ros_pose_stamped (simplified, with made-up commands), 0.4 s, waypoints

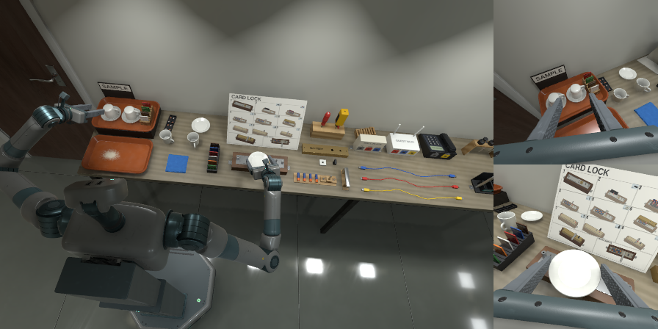R 568 -468 119, 78 24 -57, 29 -96 0, 110. L 626 327 333, 73 -22 -65, -29 -96 0, 60. Base. Camera -204 -390 1427, 49 -1 -87, 8 -99 6
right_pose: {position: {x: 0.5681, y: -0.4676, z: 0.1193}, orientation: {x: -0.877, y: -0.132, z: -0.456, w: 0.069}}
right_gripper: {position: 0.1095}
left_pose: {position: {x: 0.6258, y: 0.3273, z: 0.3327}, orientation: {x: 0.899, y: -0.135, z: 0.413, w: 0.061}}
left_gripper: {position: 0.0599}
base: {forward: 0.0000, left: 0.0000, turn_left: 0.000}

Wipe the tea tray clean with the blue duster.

right_pose: {position: {x: 0.5679, y: -0.4682, z: 0.1194}, orientation: {x: -0.877, y: -0.132, z: -0.457, w: 0.070}}
right_gripper: {position: 0.0997}
left_pose: {position: {x: 0.6252, y: 0.3265, z: 0.3332}, orientation: {x: 0.899, y: -0.135, z: 0.413, w: 0.060}}
base: {forward: -0.0100, left: 0.0878, turn_left: 0.009}
